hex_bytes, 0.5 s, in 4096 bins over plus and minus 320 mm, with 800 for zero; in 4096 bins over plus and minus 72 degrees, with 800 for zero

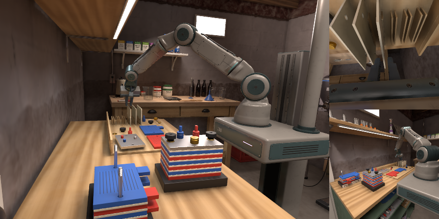R -212 190 1262, -16 83 54, -96 0 -29, 15. Base. Camera 1180, 1 17 99, 100 -4 0

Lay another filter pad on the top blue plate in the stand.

84B7FD8717FC7FA800DC6800800800
